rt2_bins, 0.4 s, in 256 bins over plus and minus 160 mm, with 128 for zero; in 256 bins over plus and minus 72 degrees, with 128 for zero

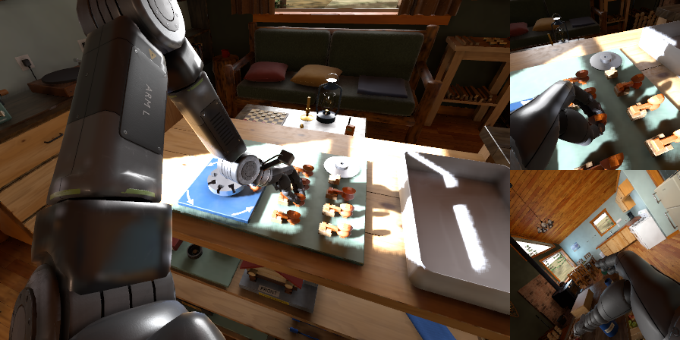R 363 -354 600, 100 3 -9, 5 -97 23, 96, tips 15 -12 123, 21 106 124, 4 106 125, -13 107 122, -28 104 102. L 455 350 48, 25 -47 -85, -88 -47 0, 8, tips 15 -34 124, 25 -56 126, 6 -58 125, -10 -40 62, -21 -39 56. Base. Head 49 38. Camera 75 65 533, 49 59 -64, 75 -66 -4

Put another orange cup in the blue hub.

0 129 127 128 128 128 128 0 128 128 128 128 128 128 128 128 128 128 128 128 128 128 128 121 135 172 126 127 114 255 128 128 128 128 128 128 128 128 128 128 128 126 128 128 127 128 128 128 128 128
